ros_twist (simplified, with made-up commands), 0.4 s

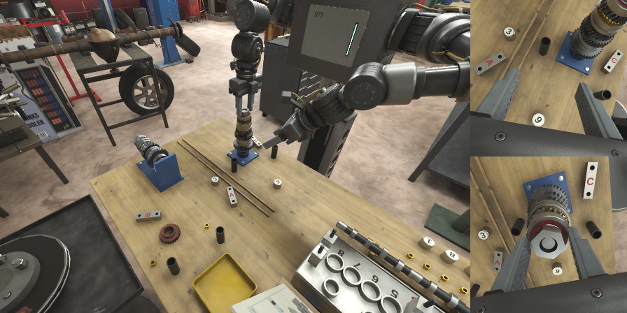R 465 -85 224, 0 0 -100, -100 1 0, 43. L 511 90 214, 17 -63 -75, -97 -26 0, 64. Base. Camera 958 410 618, -50 -55 -67, -74 67 0

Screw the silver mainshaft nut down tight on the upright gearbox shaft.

right_twist: {linear: {x: 0.000, y: 0.000, z: 0.001}, angular: {x: 0.00, y: 0.00, z: 2.19}}
right_gripper: {position: 0.043}
left_twist: {linear: {x: 0.000, y: 0.000, z: 0.000}, angular: {x: 0.00, y: 0.00, z: 0.00}}
left_gripper: {position: 0.064}
cmd_vel: {linear: {x: 0.000, y: 0.000}, angular: {z: 0.000}}
